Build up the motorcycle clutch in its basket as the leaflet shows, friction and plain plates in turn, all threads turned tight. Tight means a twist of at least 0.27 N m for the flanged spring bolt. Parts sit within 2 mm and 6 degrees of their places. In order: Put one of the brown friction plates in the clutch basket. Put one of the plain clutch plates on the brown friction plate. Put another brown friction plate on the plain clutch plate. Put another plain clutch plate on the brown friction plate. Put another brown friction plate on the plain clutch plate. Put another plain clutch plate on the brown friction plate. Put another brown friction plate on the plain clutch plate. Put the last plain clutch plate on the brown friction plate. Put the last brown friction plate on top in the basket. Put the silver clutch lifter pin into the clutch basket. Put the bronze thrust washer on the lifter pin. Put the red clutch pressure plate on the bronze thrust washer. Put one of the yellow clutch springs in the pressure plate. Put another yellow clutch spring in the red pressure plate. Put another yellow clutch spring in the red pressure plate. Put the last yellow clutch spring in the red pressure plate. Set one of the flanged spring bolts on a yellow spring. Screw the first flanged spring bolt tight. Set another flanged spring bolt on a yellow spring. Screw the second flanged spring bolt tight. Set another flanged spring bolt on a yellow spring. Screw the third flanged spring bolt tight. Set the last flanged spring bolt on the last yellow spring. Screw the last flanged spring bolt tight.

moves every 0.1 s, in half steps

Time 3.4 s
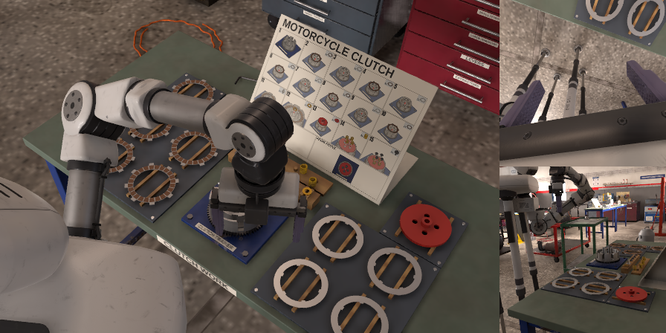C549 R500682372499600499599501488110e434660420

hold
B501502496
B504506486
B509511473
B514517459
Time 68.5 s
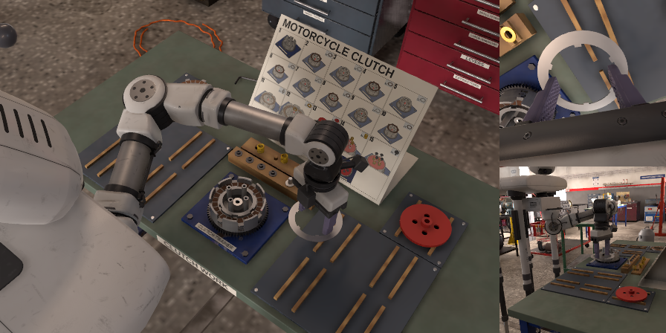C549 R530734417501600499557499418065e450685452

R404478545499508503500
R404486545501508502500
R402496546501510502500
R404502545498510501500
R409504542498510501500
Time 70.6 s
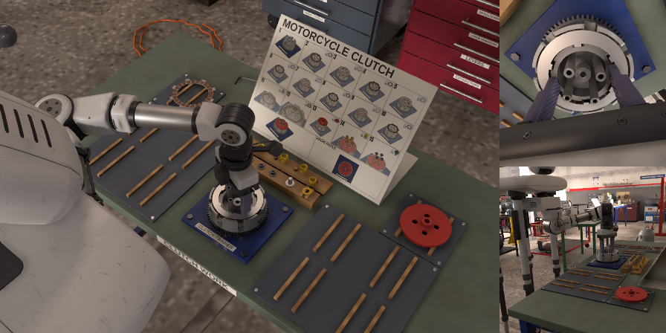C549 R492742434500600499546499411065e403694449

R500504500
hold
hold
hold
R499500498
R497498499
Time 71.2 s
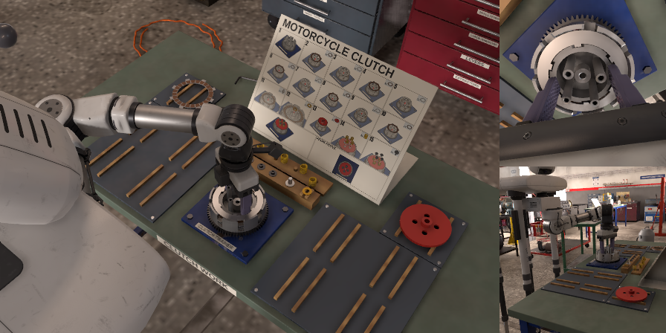C549 R492743434500600499546499411065e403695449

hold
hold
R500500500500500500496
hold
hold
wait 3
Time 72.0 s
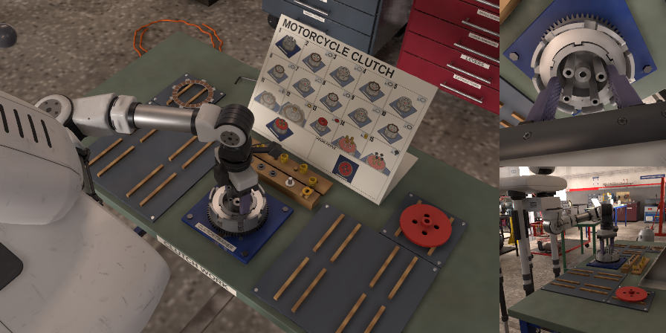C549 R491742434501600499546499411061e403695449

hold
hold
R500476500
R500454500
R502442499
R499446503500498500500
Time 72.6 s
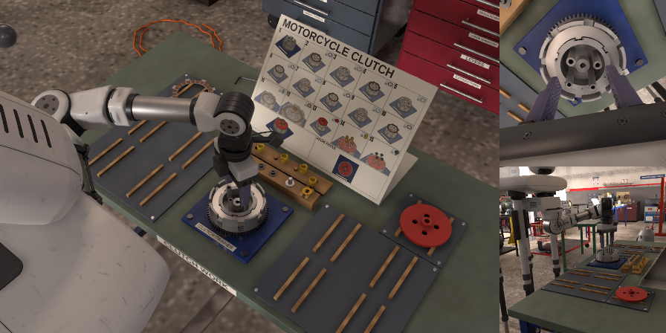C549 R491733434501600499546499411061e403691448

R488466524500492500500
R474488551500486500500
R461502578498480501500
R455504592498476501500
R451508597500472500500
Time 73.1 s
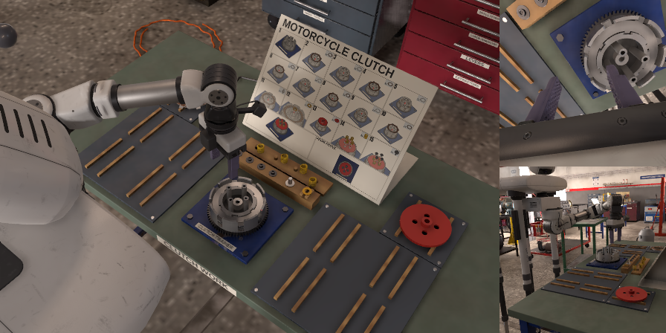C549 R483731452501600498560498420061e396691445

R449510598501472502500
R449514598501472502500
R449514598501472502500
R448516596503472501500
R450516595503474501500
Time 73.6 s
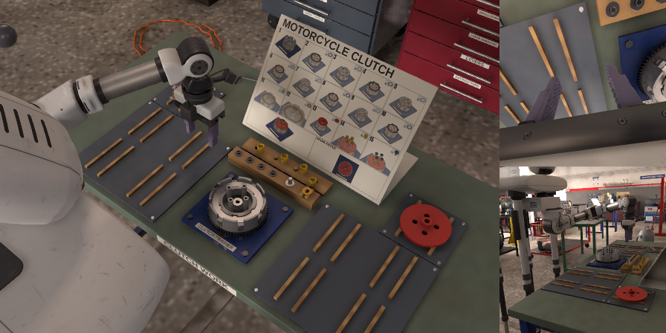C549 R470734477500600499578499438061e390694442

R451516597501474502500
R452516599500472500500
R458516598502472499500
R467516602503472501500
R484516605501472502500
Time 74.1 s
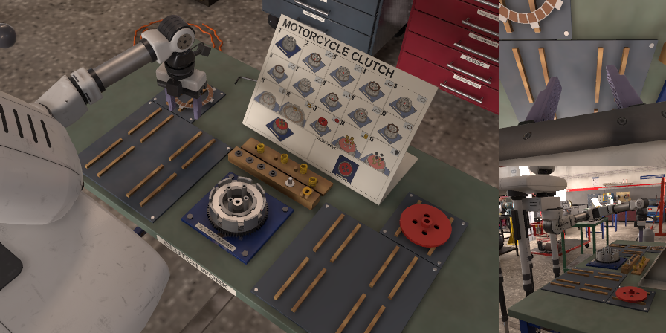C549 R459738503501600498591499459061e392696444

R499516608501474502500
R508516608503474501500
R509516605503474501500
R509520597503474501500
R509528583503476501500
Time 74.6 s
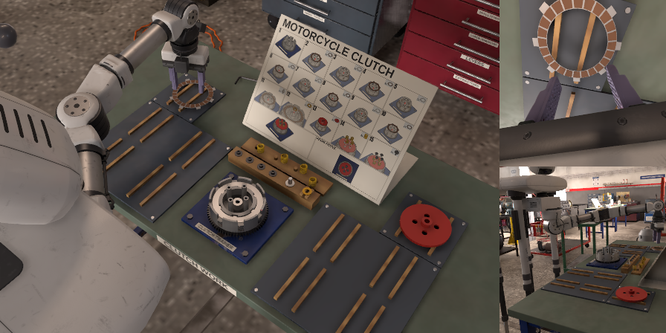C549 R460743530501600498598499482061e414696453

R507532553503482501500
R505530527503490501500
R503518510
hold
hold
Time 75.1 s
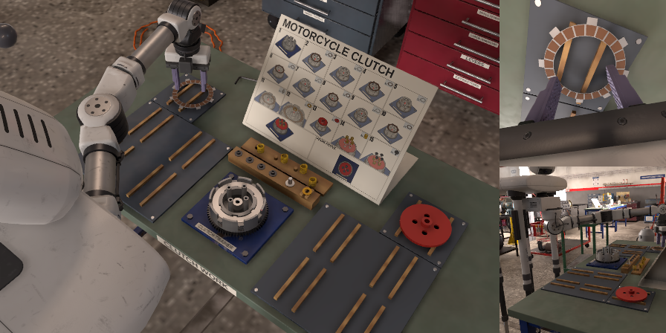C549 R461748536500600499599499488061e423699455

hold
R504510503500492500500
R505518504500484500500
R506524504500486500500
R503520501500492500500
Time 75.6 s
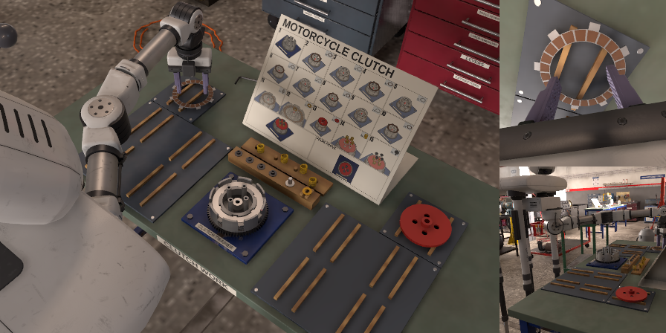C549 R462752536500600499600499497061e424700455

R500516500
R498510501500500500509
R500506500
hold
hold
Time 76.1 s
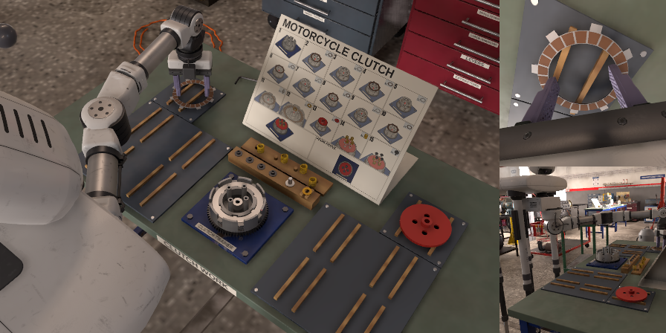C549 R462754536501600499600499497066e424702455

hold
R500496500
R500490500
R500480500
R500472496
R498464479
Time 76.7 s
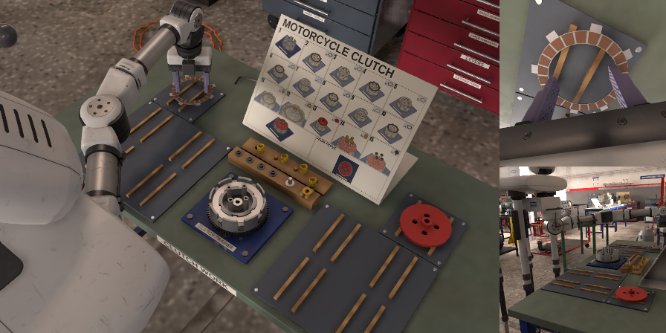C549 R462749536500600499600500497066e424700455

R496462457502502499500
R494466427502504499500
R493472403500506500500
R494474391
R496476390497506499500
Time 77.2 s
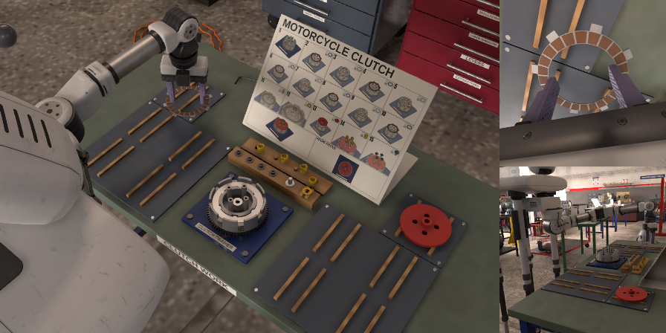C549 R460741513500600500600500494066e402696449

R503476391497506499500
R513476390497506499500
R529478393499506498500
R542480398497506499500
R550478400497506499500e495470491
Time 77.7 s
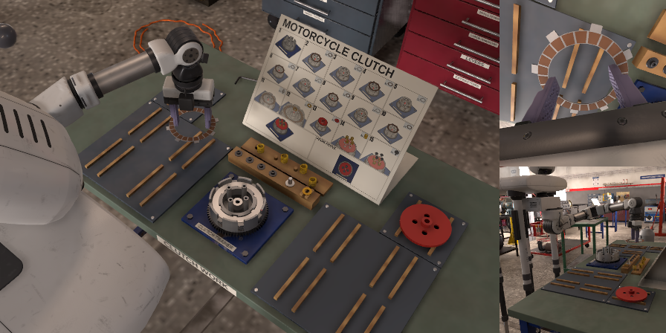C549 R466736485500600500599500488066e389693442

R553478401498506501500e503454492
R554480398500506500500e506460495
R554482398499506498500e513472500
R554488398
R554494398497506499500
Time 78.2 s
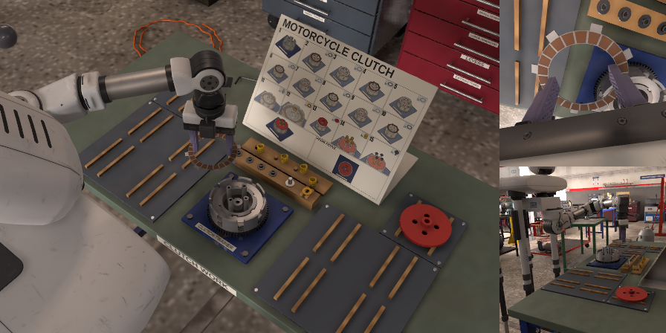C549 R479732459500600500599500484066e391684441

R554500398497506499500
R552504404499506498500
R543504417499504498500
R534502431500504500500
R524502450
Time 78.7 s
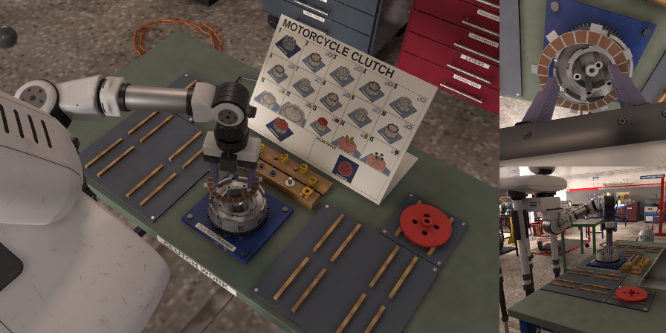C549 R490732437500600500598500479066e400681444

R518502469497502499500e520510512
R509500487e510518511
R503500496
hold
hold
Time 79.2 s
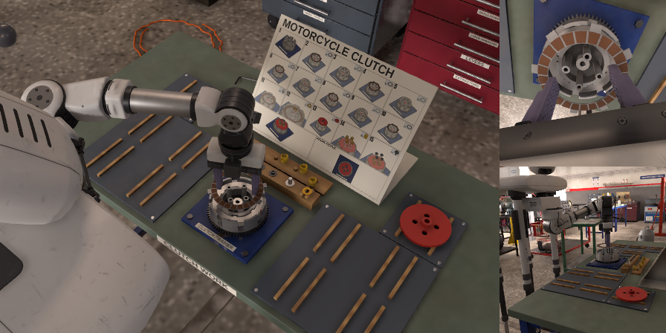C549 R492733434500600499598500479066e403682446

R500512500
R500522500
R500528500
R500528500501502502500
R499526498
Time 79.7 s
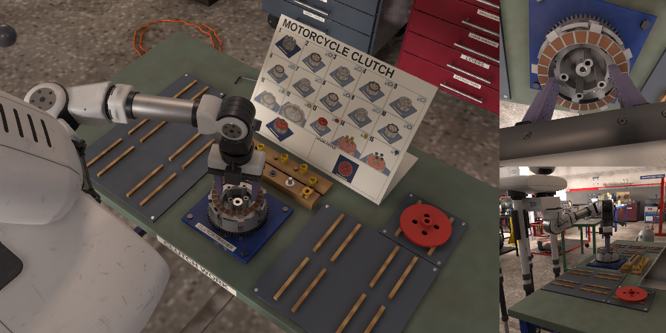C549 R492739434499600499598500478066e403685447

R500522500
R500518500
R500514500
R500508500
R500506500
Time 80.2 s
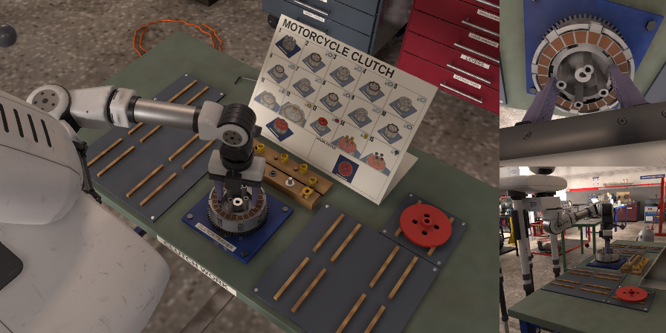C549 R492742434499600499598501478066e403687447

hold
hold
R500500500500500500496
hold
hold
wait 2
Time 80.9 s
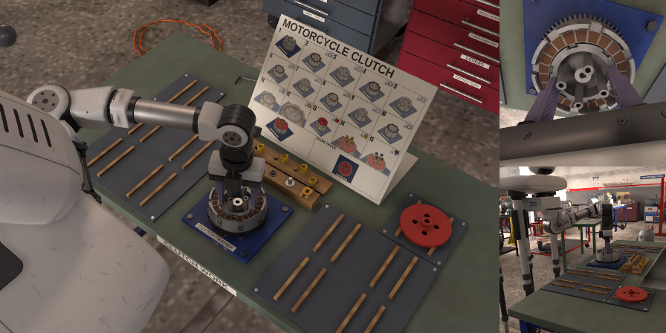C549 R492743434499600499598500478062e403687447

hold
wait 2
R500476500
R500452500
R500440500
R504446503500500500460
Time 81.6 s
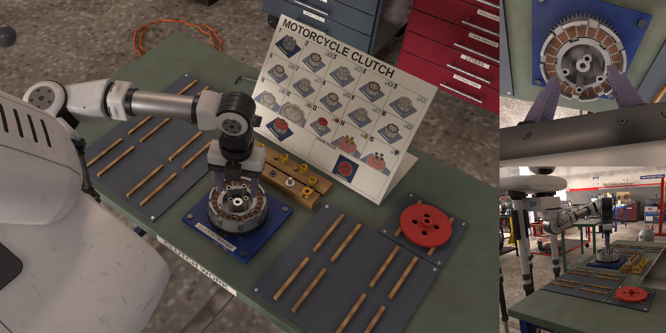C549 R492733434499600499598500478062e403683447

R523468515498508501460
R546490528498516501460
R571502542500524500500
R584506551502530499467
R588518554502534499500
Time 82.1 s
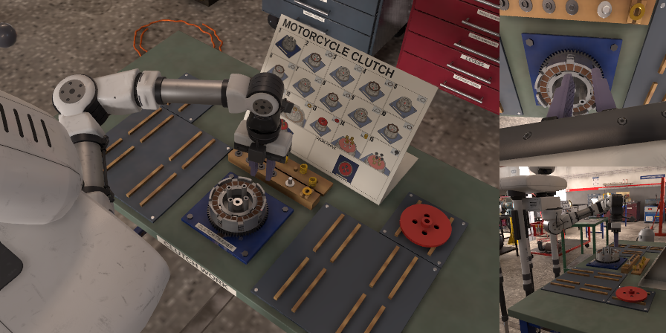C549 R507731444499600498591500460022e417683451

R584532551502534499500
R574546543501530497500
R558552535501526497500
R533546521502520499500
R516534510502514499500
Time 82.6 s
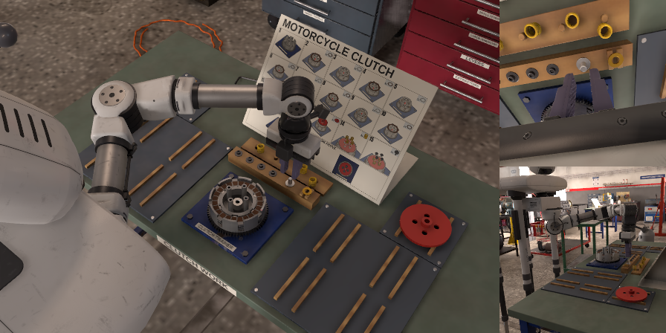C549 R522742453499600499580500439020e433691455

R504520503
hold
hold
hold
R502508499
R502518499
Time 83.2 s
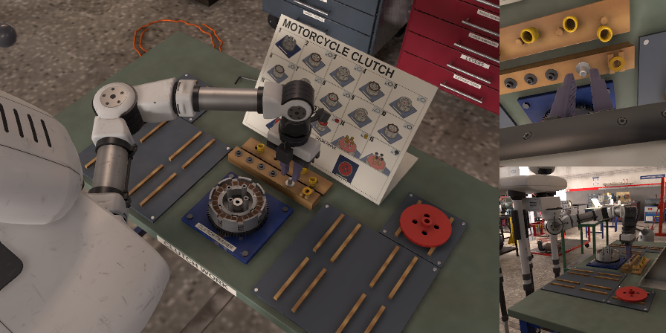C549 R523744453500600499579499438020e433692455

R502524499
R500522500
R500514500
R500508500
R500504500
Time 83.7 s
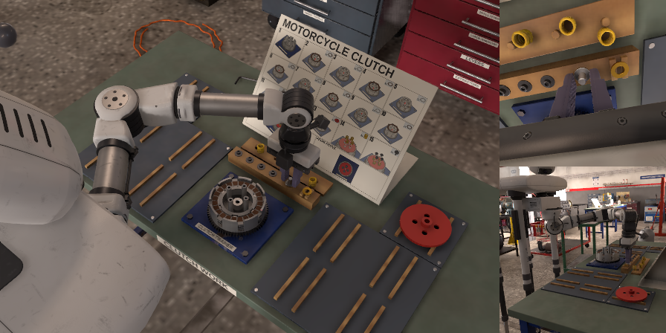C549 R523749453500600499579499438020e433694455

hold
R500500500500500500480
hold
hold
hold
hold
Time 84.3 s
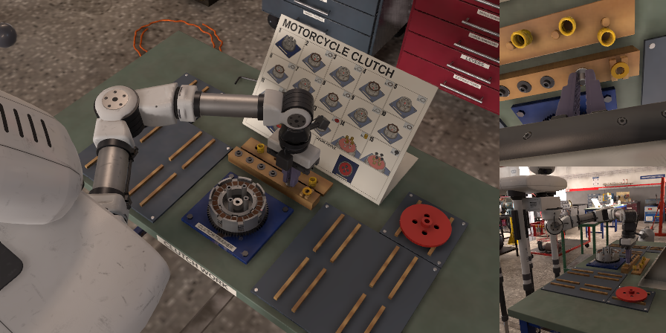C549 R523749453500600499579499438009e433694455

hold
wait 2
R500490500
R500478500
R500462500
R500448500
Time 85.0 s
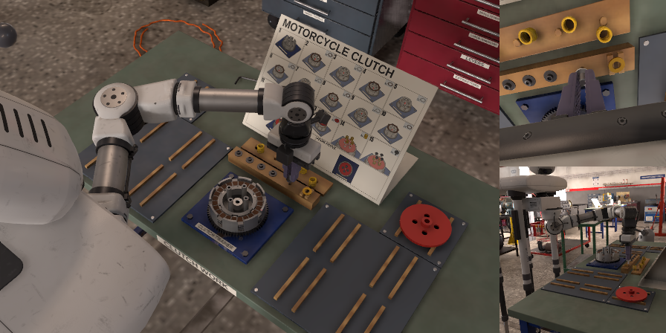C549 R523743453500600499579499438009e433692455

R500436500
R496428497
R474428484
R449438470
R424466456
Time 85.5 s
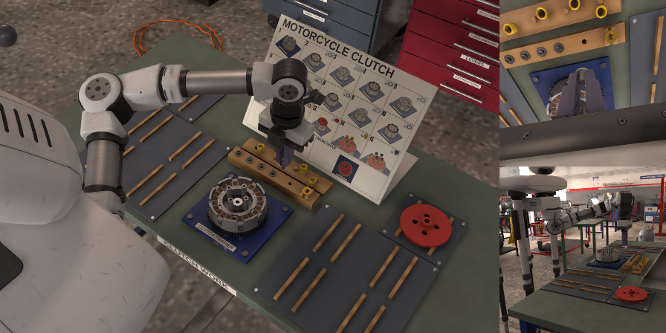C549 R515726449500600500578499438009e428684453

R410492447
R413506448
R424508453
R438508462
R451506471
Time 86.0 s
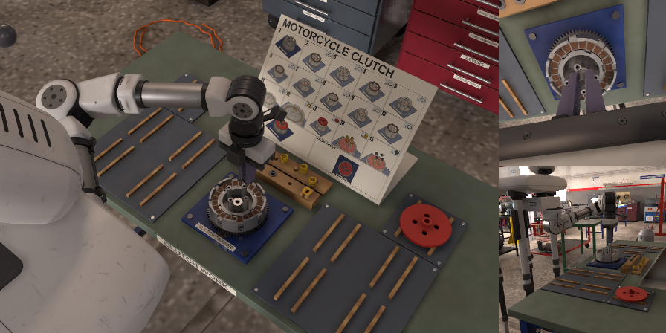C549 R496728437500600500579500438009e409684449

R467504479
R479502486
R490502494
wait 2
R500500500
R500502500
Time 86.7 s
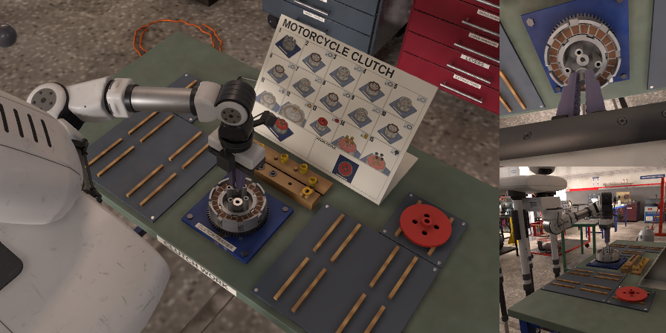C549 R492728434500600499579500438009e404685448

R500510500
R500522500
R500528500
R500530500
R500526500
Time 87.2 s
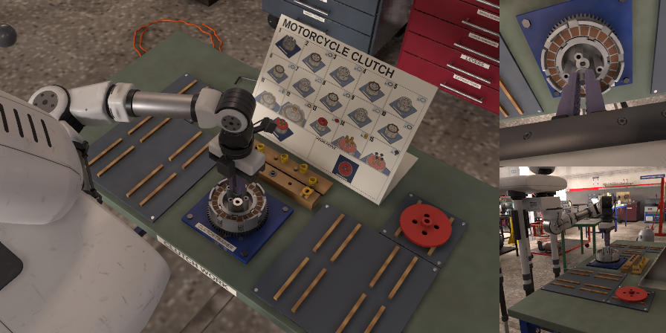C549 R492733434500600499579500438009e404688448

R500520500
R500512500
R500508500
R500504500
R500502500
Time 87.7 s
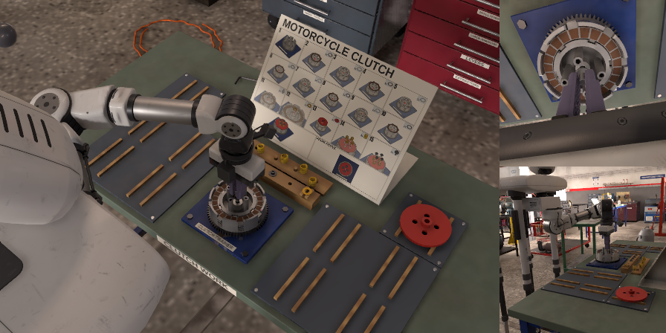C549 R492737434500600499579500438009e403690448

hold
hold
R500502500
hold
R500504500
R500506500
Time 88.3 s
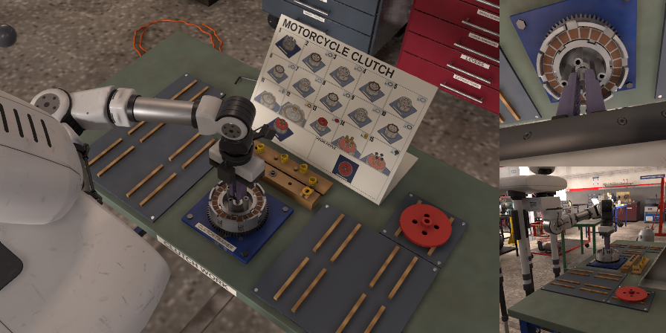C549 R492738434500600499579500438009e403690448

R500512500
R500514500
R500516500
R500516500
R500512500
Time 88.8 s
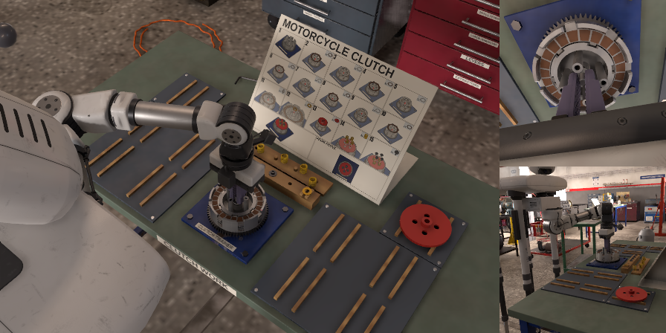C549 R492742434500600499579500438009e403692449

R500508500
hold
hold
R500502500500500500510
R500502500500500500505
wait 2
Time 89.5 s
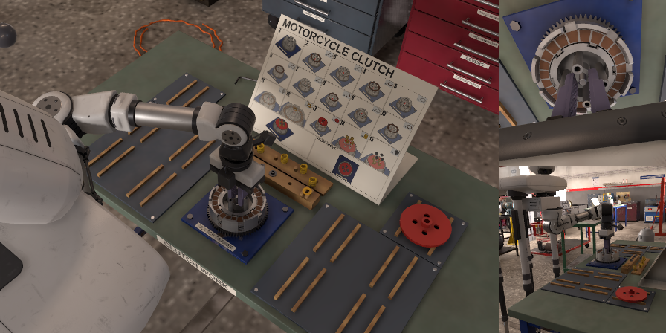C549 R492742434500600499579499438016e403692449

R500490500
R500466500
R500448500
R500444500
R513458503500494500516
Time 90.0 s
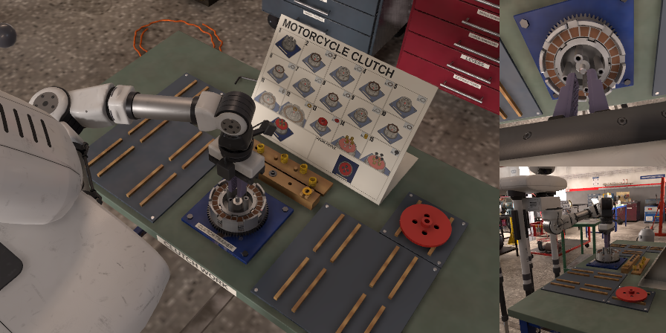C549 R492733434500600499579499438014e404688448

R534478510500484500500e531472504
R555494515500474500500
R565500518500468500500
R568504519500466500500
R569506521500466500500
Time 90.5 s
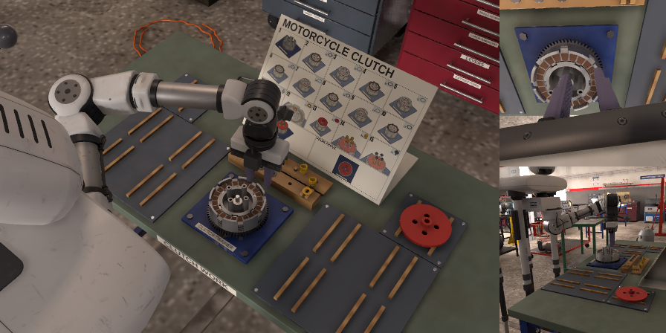C549 R505731438500600499591500458030e417682450

R568512519500466500500
R568518519502464499500
R567522517502464499500
R567524517501466497500
R562532516501468497500
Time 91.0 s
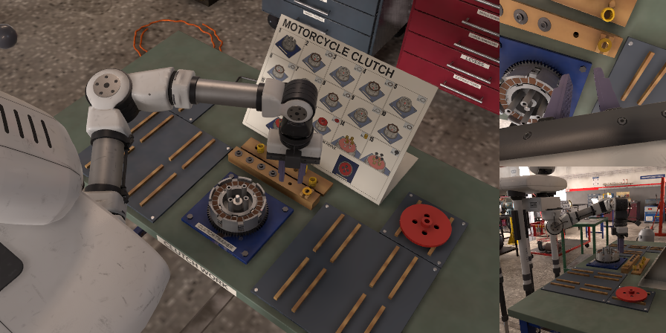C549 R523735443500600499599500489030e434681452

R553540516500468500500
R539540511500472500500
R522534507502478499500
R507522501501486497500
R502510499
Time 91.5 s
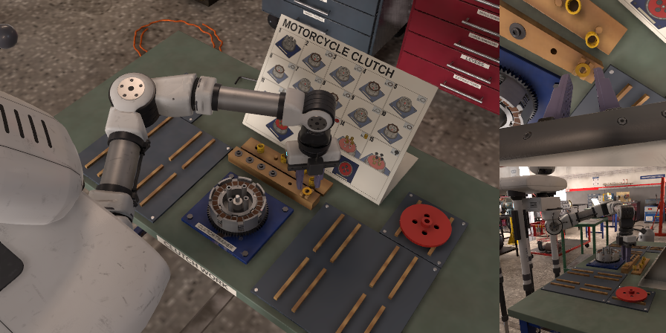C549 R532744445500600499599500511030e442684453

R500502500500500500500
hold
hold
R498508501
R498518501
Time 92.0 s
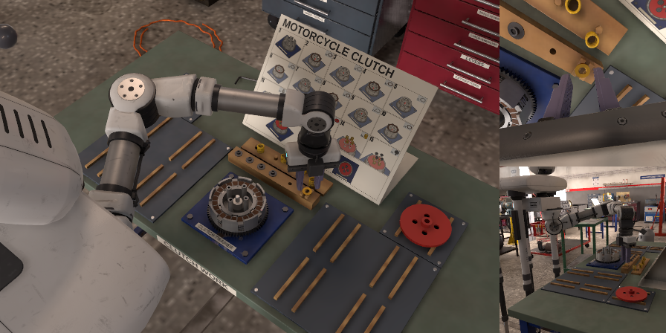C549 R532745445500600499599500511030e442685453

R498522501
R500518500
R500512500
R500508500
hold
